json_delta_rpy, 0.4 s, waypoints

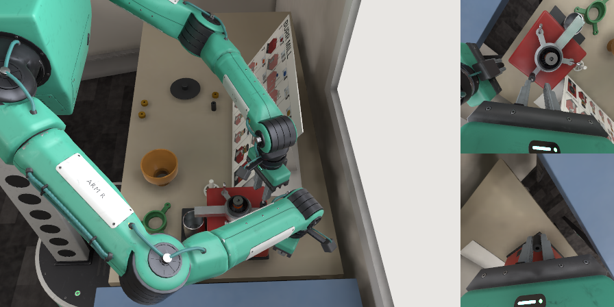R 616 -315 844, -8 4 -100, -48 -88 1, 17. L 561 -206 948, -9 -6 -99, -51 86 0, 28. Base. Camera 456 -803 1887, 2 61 -79, 100 -3 0

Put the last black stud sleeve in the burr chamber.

{"right": {"position": {"x": -76.2, "y": 19.1, "z": 96.9}, "rotation": {"roll": 0.0, "pitch": 0.4, "yaw": 0.0}, "grip": 0.07}, "left": {"position": {"x": -42.9, "y": 107.9, "z": -22.9}, "rotation": {"roll": 0.8, "pitch": -0.8, "yaw": 0.1}, "grip": 0.31}}
